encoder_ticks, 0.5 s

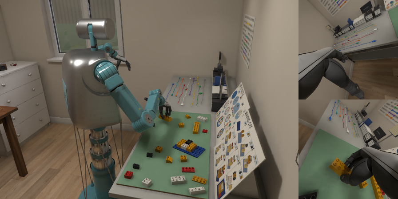R joints 27 27 -47 110 17 -73 33, 447 -102 63, 0 0 -100, 94 35 0, 26, tips 15 27 124, 24 68 125, 6 68 125. L joints -52 69 67 130 73 -70 22, 350 446 276, 0 0 -100, -100 0 0, 96, tips 15 12 123, 21 -106 124, 4 -106 125. Torso joints 381. Base. Camera -228 -1336 781, 38 84 -39, 90 -43 -3
2356,2359,1514,3303,2238,1223,2419,26,15,27,124,24,68,125,6,68,125,1459,2830,2808,3529,2884,1256,2294,96,15,12,123,21,-106,124,4,-106,125,381,0,0,2048

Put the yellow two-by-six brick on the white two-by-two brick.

2325,2562,1606,3416,2408,1261,2375,11,17,52,115,22,55,121,5,56,120,1458,2830,2806,3529,2883,1257,2294,96,15,12,123,21,-106,124,4,-106,125,382,0,0,2048
